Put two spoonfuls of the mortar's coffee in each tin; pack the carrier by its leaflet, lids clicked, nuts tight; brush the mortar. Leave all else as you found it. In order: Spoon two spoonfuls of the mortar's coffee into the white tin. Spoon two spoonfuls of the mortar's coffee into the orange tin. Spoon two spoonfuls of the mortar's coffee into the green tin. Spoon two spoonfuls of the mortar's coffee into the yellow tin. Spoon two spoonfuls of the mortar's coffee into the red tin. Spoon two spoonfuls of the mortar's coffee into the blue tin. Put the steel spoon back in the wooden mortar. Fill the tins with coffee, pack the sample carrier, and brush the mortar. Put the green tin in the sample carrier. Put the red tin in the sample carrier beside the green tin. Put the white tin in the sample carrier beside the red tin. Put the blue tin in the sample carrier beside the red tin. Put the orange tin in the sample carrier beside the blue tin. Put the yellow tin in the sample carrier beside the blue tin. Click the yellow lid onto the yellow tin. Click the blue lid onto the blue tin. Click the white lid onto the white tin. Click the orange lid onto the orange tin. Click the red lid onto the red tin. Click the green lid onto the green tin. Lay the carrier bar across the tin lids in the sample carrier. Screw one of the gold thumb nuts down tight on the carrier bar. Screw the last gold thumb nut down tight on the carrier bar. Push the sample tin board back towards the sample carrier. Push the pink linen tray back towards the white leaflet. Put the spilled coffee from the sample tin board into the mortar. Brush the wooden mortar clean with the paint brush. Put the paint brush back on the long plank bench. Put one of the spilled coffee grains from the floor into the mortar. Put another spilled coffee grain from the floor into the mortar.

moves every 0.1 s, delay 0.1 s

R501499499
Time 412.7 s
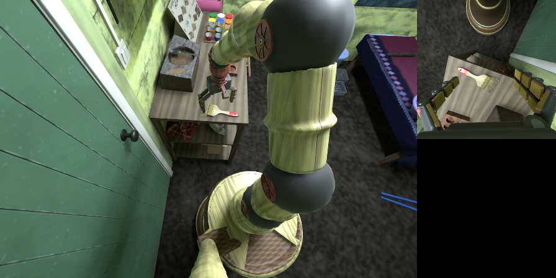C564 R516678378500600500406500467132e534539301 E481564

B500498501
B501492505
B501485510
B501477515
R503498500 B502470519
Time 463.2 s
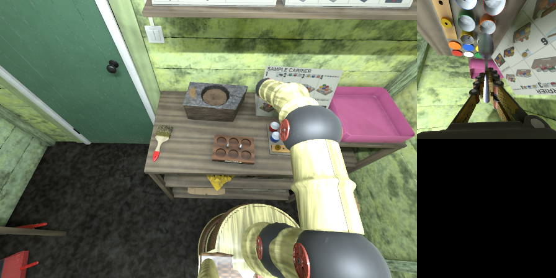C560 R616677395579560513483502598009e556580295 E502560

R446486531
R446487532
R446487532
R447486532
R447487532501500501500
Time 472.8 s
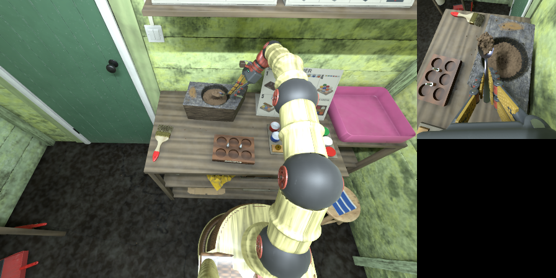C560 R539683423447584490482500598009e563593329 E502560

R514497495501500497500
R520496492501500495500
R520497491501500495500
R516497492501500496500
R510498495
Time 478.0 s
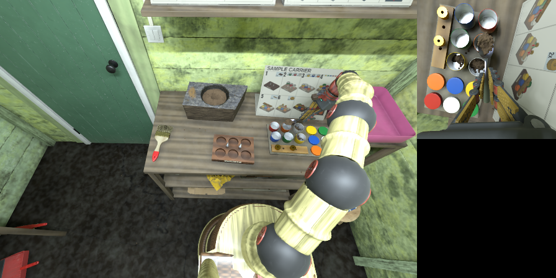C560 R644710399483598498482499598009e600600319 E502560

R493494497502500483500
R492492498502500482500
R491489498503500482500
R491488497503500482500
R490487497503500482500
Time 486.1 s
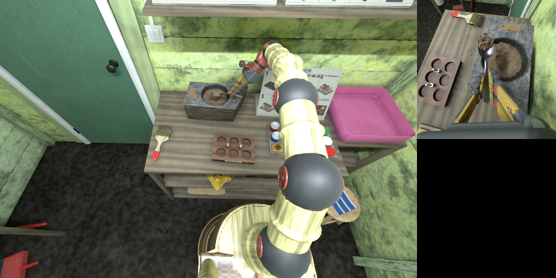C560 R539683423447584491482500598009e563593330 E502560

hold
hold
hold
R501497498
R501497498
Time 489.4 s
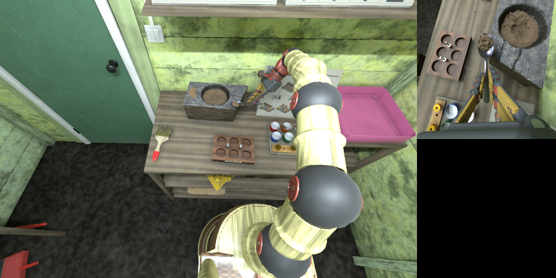C560 R571688408457590493483499599009e573587318 E502560

R555514470500500496500
R555513471500500496500
R555514470500500496500
R555514470500499496500
R555514470500499496500
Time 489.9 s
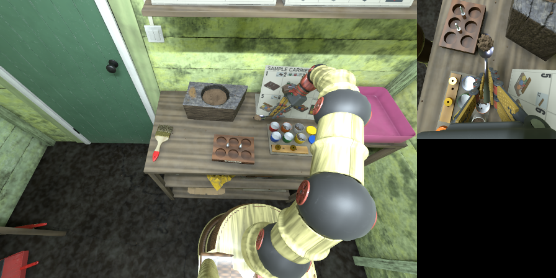C560 R601697392463593494483500598009e585586311 E502560

R554514471500500496500
R554514471500500496500
R554513471500500496500
R553513471501500496500
R548512474
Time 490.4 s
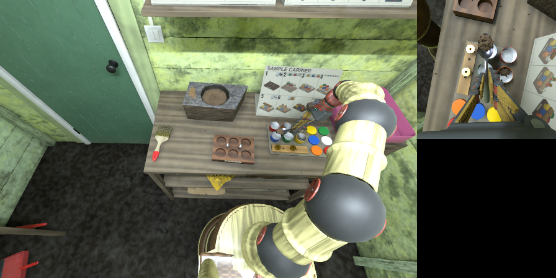C560 R628704378467594494483500599009e595588307 E502560

R540510478500500497500
R528506485
R516503490500500498500
R506500496
R501498498
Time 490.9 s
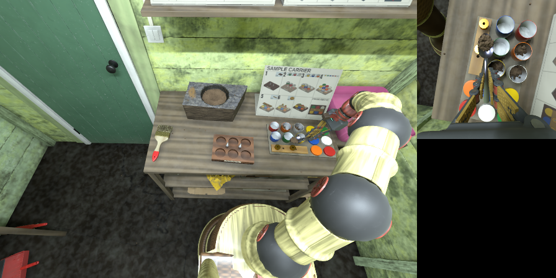C560 R644709369470595495483500599009e603591303 E502560

hold
hold
hold
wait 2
R498498500
hold
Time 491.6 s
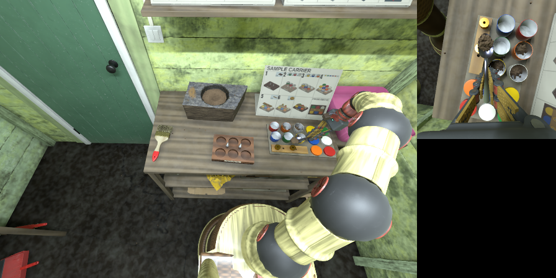C560 R644709369471595495483500599009e604591303 E502560

Re496516497
Re496516497
hold
R498498502500500499500
R498499508500500497500
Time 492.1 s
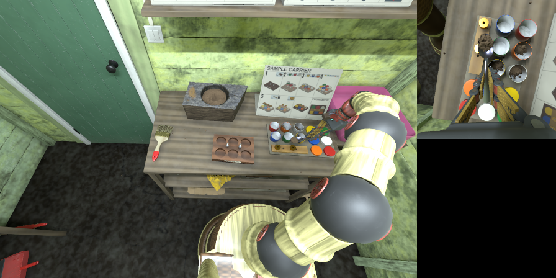C560 R644709370471596495483500599009e602594303 E502560

R498499515501500496500
R497498522501500495500
R497498522502500492500
R496498517502500489500
R494496509503500487500
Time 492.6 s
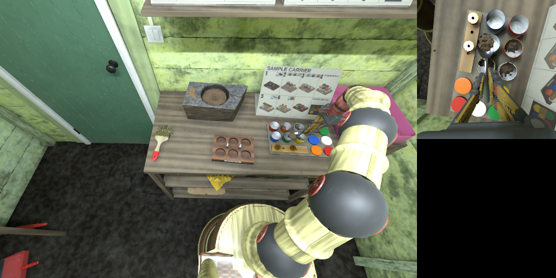C560 R643709379479598496483500599009e600595306 E502560

R493493503504500484500
R493492498503500482500
R492492497503500482500
R491491497503500482500
R490489497503500482500
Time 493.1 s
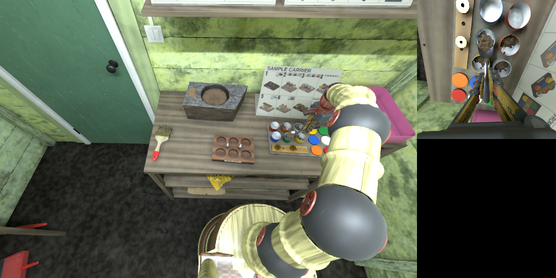C560 R640707381512599502483500599009e584585300 E502560

R490487497503500482500
R489487497502500483500
R488488497502500483500
R488489497503500483500
R488489497503500483500
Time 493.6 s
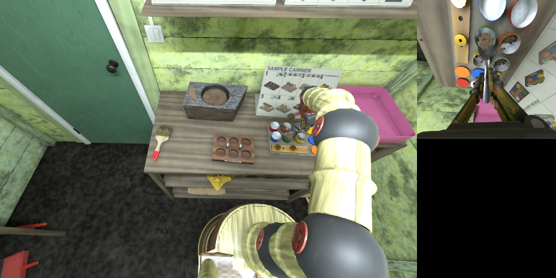C560 R635701380544590507483500598009e570582292 E502560

R488488496503500483500
R489489496502500484500
R490489497502501485500
R491488498502501487500
R491488498502500489500
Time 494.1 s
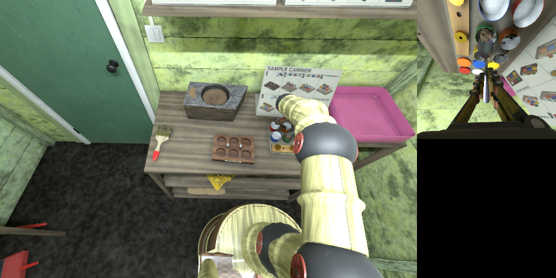C560 R629696380568572511483500599009e562586287 E502560

R492489497502500490500
R493490496502500491500
R496492498501500493500
R498496499
R500498499
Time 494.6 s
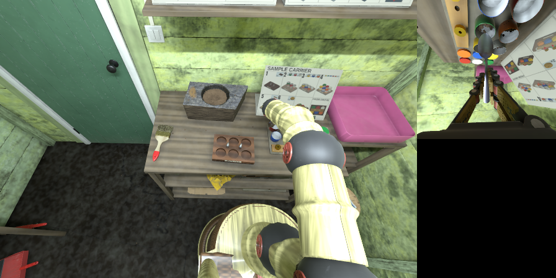C560 R626691379578560514483500598009e558588286 E502560

hold
hold
hold
hold
R501499499
R502499499
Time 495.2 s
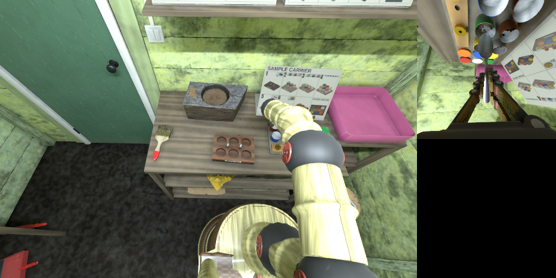C560 R626691379579560513483501599009e558588286 E502560

hold
hold
hold
R500490498
R497480499
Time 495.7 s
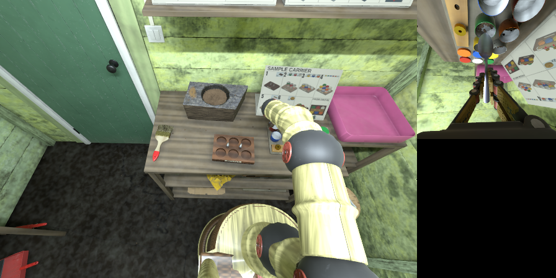C560 R626690379579560513483501598009e558587285 E502560

R486472504501499500500
R472470510501498499500
R457472516500497499500
R447476520500496498500
R442479521500495498500
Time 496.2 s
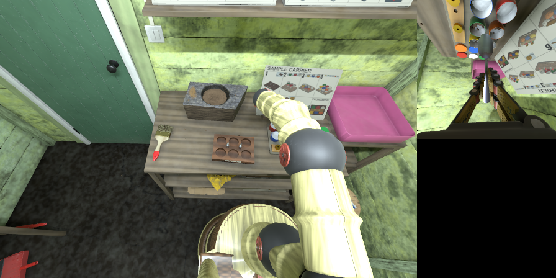C560 R609676386579558518478500598009e552581283 E502560

R442480522501495498500
R443480522501495499500
R443482521500495499500
R442484522501495499500
R442487522501495499500
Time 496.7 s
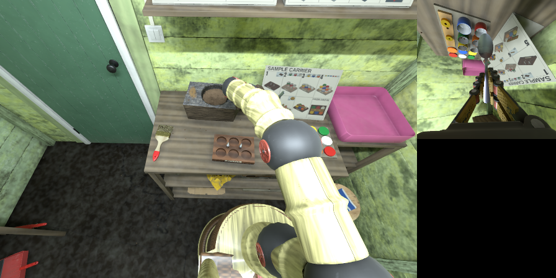C560 R580667397579556525470500595009e544580287 E502560

R442490522501494498500
R442493522501494498500
R441496522501494498500
R441498522501494499500
R441501522501494499500
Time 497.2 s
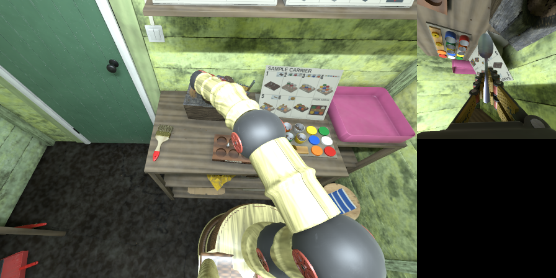C560 R548663410578552533461500592009e532584296 E502560

R441502523501494499500
R441503523501494498500
R443504521501494498500
R455509515501495499500
R470513509
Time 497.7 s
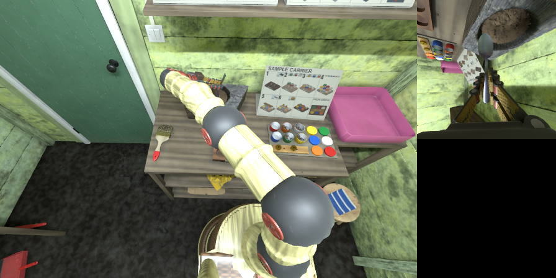C560 R517666422577550541452501588009e515594306 E502560

R487515505501498500500
R499515503
R505514503
R505511505
R505510506
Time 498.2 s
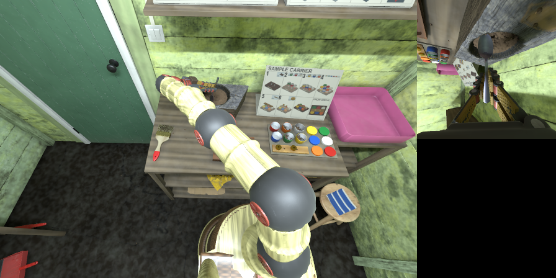C560 R512674425576549543450501587009e510601311 E502560

R505510507
R507507508
R508503509
R508499510
R508495510
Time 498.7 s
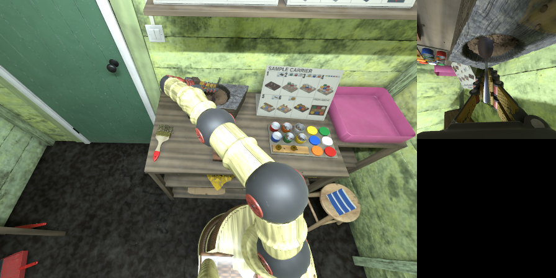C560 R515679431576549543451501587009e511606315 E502560

R506483508
R507473506
R517475508500503503500
R528484512498506505500
R536492517497508507500
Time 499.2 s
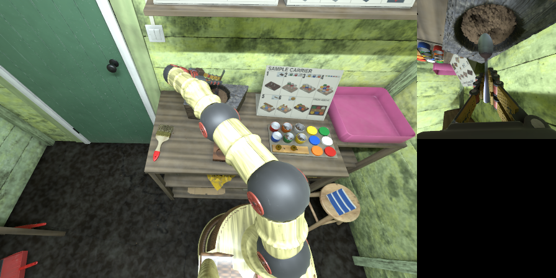C560 R523670437576552539454500589009e515602319 E502560

R539497518497509507500
R534500514498508504500
R524502508500505501500
R508504501501503499500
R496504496
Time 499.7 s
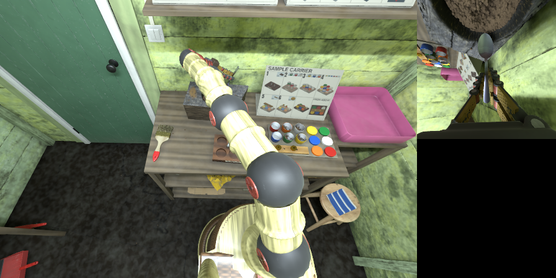C560 R537671443576559528466500594009e520605326 E502560

R490505494
R491505494
R492505495
R492504495500500500500
R491504495
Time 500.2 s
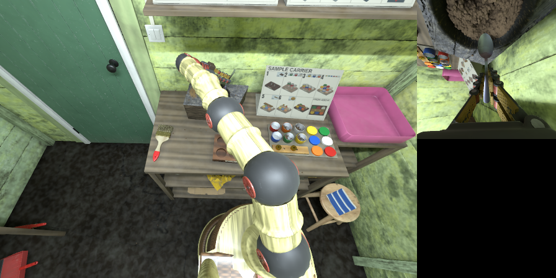C560 R531675441577558528466500594009e517608327 E502560

R491504495
R495506496498500504500
R500507498496500510500
R509509501494500518500
R514512503492500525500
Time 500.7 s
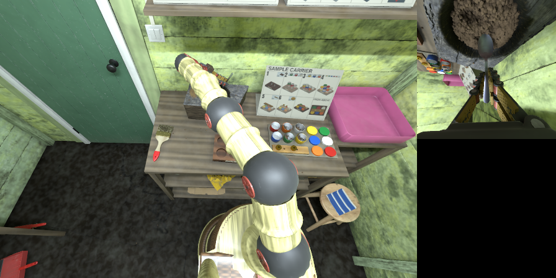C560 R530680440568569524466501594009e520606327 E502560

R515514503490500528500
R512514503491500527500
R503509501494500519500
R496504498496500511500
R496505497496499512500
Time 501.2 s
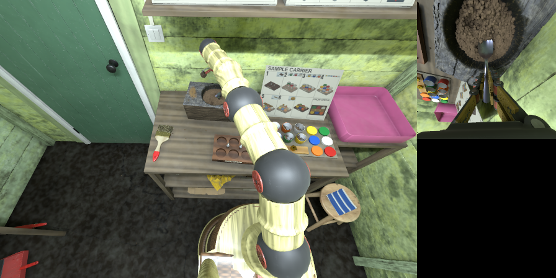C560 R532687442536592513466501594009e530602331 E502560

R502508498494500517500
R509506501493500521500
R511503502492500523500
R512498501492502526500
R512494499492505528500
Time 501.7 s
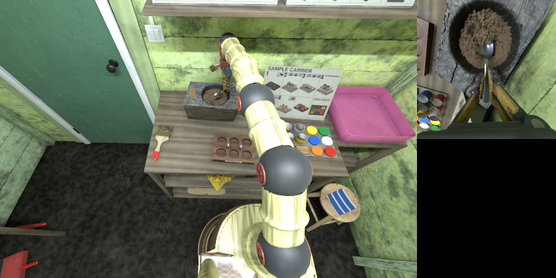C560 R535691442499600500467500594009e544605338 E502560

R510491494492507528500
R507489490492508528500
R502488487493507529500
R500486486494506528500
R500487483494505523500
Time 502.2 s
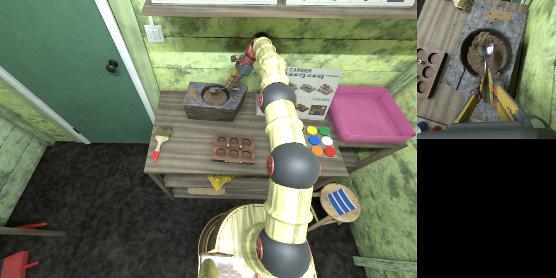C560 R536686438449586490479499598009e561608340 E502560

R502489480496503517500
R504492475499502506500
R507494471500501495500
R506494473501500491500
R505496479501499493500
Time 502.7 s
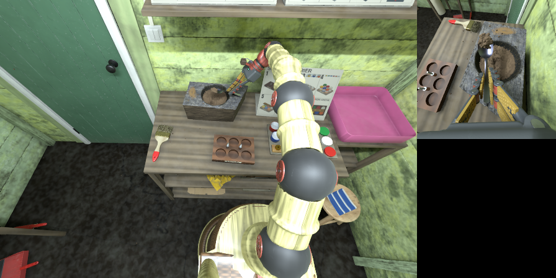C560 R538683426443581491484499599009e564596331 E502560

R504499488500499496500
hold
hold
hold
hold
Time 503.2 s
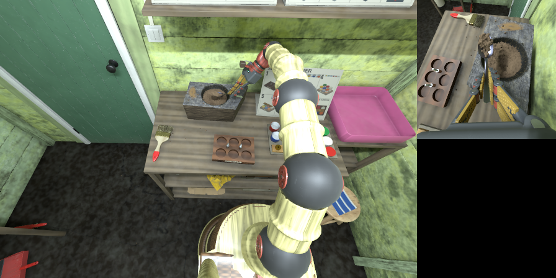C560 R539683423446583490483500598009e563593329 E502560

hold
R500497498
R500497498
hold
R501497499
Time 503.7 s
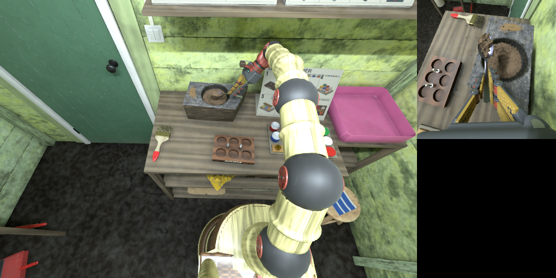C560 R539683423446583491483500598009e563593329 E502560

hold
hold
R505498496500500499500
R511498494500500497500
R518497493501500496500
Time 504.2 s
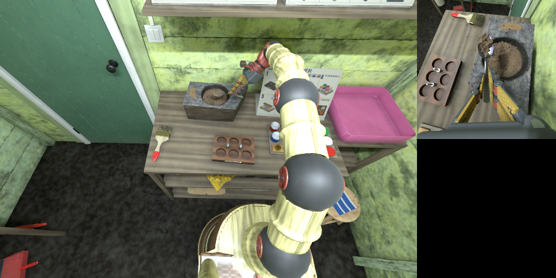C560 R540682422447584491483500598009e563593328 E502560

R521497492501500495500
R519497492501500496500
R514497494500500497500
R507498496500500498500
hold
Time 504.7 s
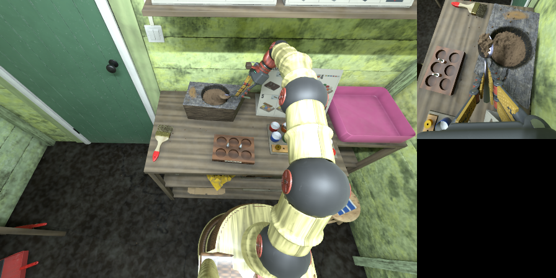C560 R549682419453588492483500599009e565589325 E502560

hold
hold
hold
R501499499
R501499500
hold
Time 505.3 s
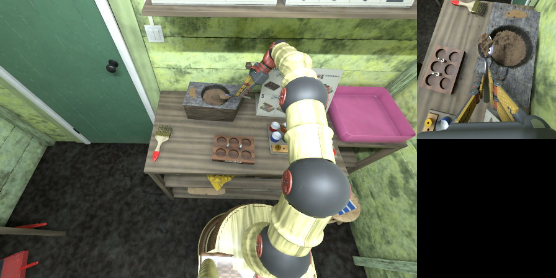C560 R549682420453588492483500599009e565589326 E502560

R500498499
hold
hold
R507498498
R516499497500500499500
R530499495500500498500
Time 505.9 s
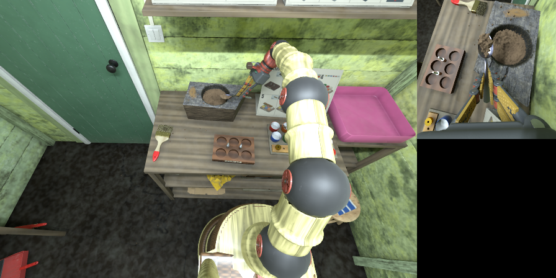C560 R552682419454588492483500599009e567589325 E502560

R542499494501500497500
R554500493501500497500
R561503492501500496500
R562508492501500496500
R560514492500500496500e525519505
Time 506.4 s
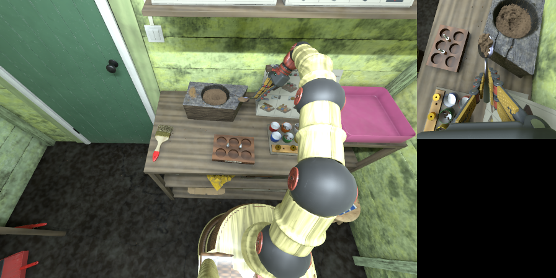C560 R578684416458591493483499599009e575589324 E502560

R557521492500500495500
R555527492501500495500
R553530493501500496500
R551533493501500496500
R545531494501500496500
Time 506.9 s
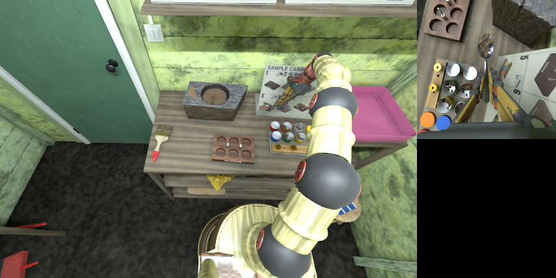C560 R611699412465593494483500599009e591600326 E502560

R538526494501500496500
R526517495
R514510497501500498500
R506504498
hold
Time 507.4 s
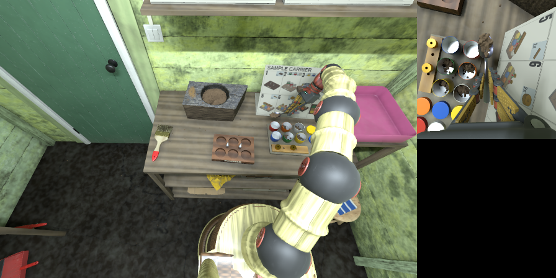C560 R624708410468595495483500599009e597606327 E502560

hold
hold
hold
hold
R497497499
hold
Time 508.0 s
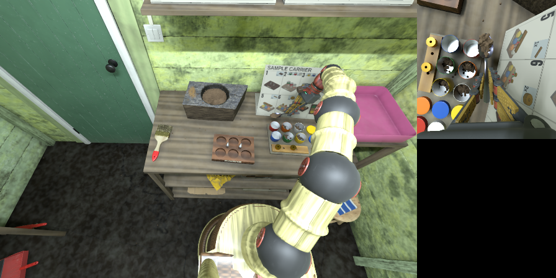C560 R624708410469595495483500599009e597607327 E502560

R498498499
hold
hold
R502498493500500498500
R504498486501500496500
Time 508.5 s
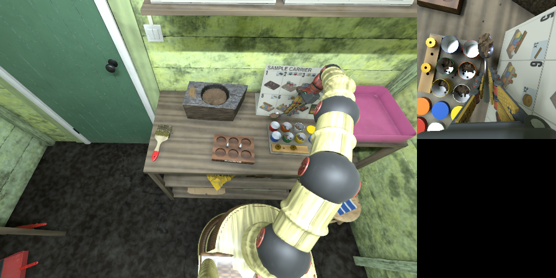C560 R624709410469595495483500599009e597607327 E502560

R506498480501500495500
R508497477501500493500
R506497481501500490500
R501496487502500488500
R496495492502500485500
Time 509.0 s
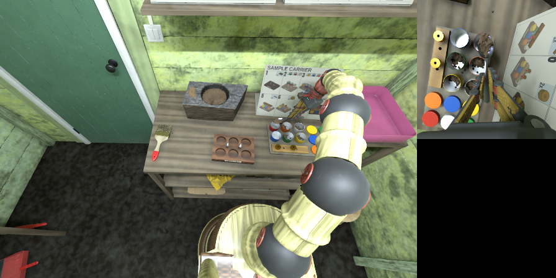C560 R627709402480598497483500599009e594597320 E502560

R494494496502500482500
R492492498503500482500
R491490498503500482500
R491488497503500482500
R490488497503500482500
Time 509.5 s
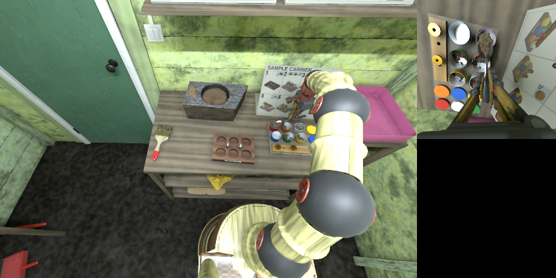C560 R625706399511599502483500599009e581586313 E502560

R489488497503500482500
R488487498502500483500
R488487498502500483500
R488488497503500483500
R488489496503500483500
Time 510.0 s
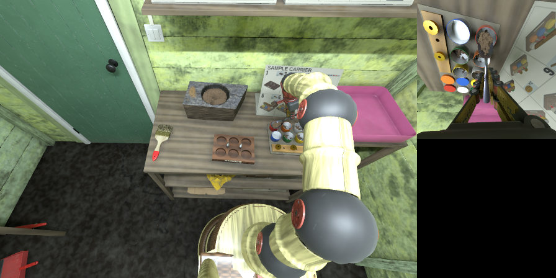C560 R619699399545589508483500598009e566581306 E502560

R488489497503500484500
R489489498502500485500
R490488498502500486500
R491488497502500488500
R492488497502500489500
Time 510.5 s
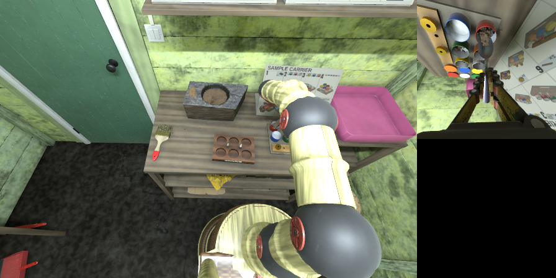C560 R614694398568572512482500598009e557584303 E502560

R494489497502500491500
R495491498501500492500
hold
R499497499
hold
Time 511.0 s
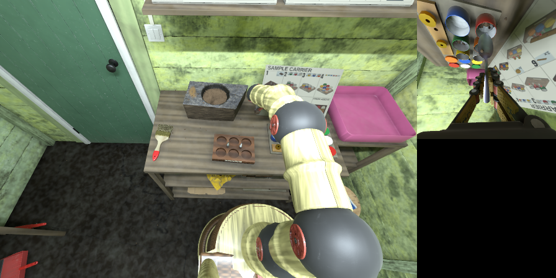C560 R611690397577562513482501598009e554585303 E502560

hold
hold
hold
R502499499
hold
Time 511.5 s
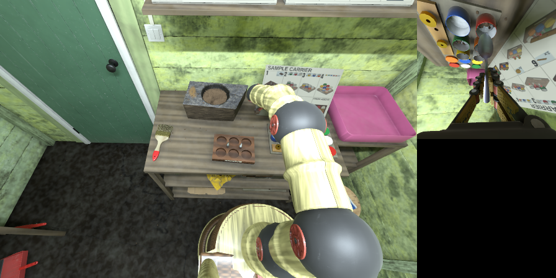C560 R611690397577562513482501598009e554585303 E502560

R502499499
hold
hold
hold
R500490498501500500500
R498480499
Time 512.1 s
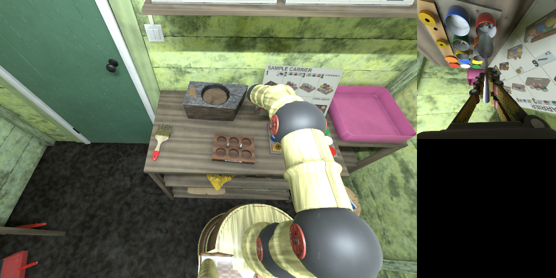C560 R611690397577562513482501598009e554584302 E502560

R489470505
R477467512500501500500
R464466521
R454470527
R450472529
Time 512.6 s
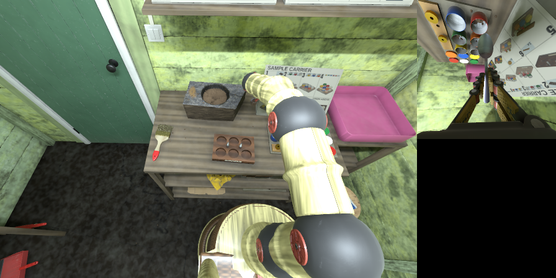C560 R599674405577562514483500599009e548580304 E502560

R450474528500500499500
R450478528
R450483529
R449489529
R449494530
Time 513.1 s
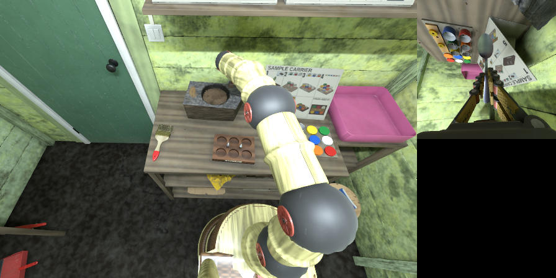C560 R571663421578561513483500599009e535585316 E502560

R449499530
R450502529
R454505526501499499500
R459507523
R472511515501499497500
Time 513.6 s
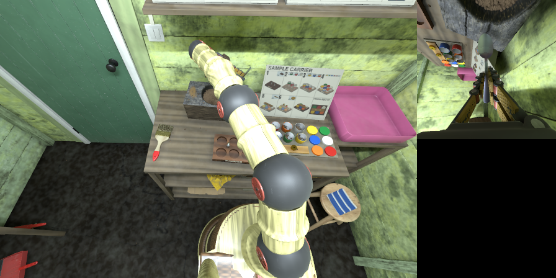C560 R544664437578561513484501599009e521602330 E502560

R487515506502499496500
R495514499502499496500
R494509496
R491506496
R490505497
